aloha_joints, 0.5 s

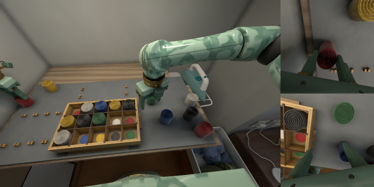R joints 105 27 -100 115 125 -98 92, 385 -73 132, 0 0 -100, 42 -91 0, 72. L joints 92 58 -97 48 125 -98 4, 518 574 75, 0 0 -100, -25 -97 0, 41. Torso joints 369. Base. Camera 133 -7 491, 64 -6 -76, -9 -100 0
[1.610, 1.019, -1.697, 0.835, 2.189, -1.707, 0.078, 0.37, 1.829, 0.466, -1.743, 2.012, 2.185, -1.709, 1.611, 0.65, 0.369, 0.000, 0.000, 0.000]

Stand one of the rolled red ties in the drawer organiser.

[1.773, 1.155, -1.690, 1.286, 2.225, -1.900, 0.360, 0.32, 1.829, 0.466, -1.743, 2.011, 2.185, -1.710, 1.610, 0.65, 0.369, 0.000, 0.000, 0.000]
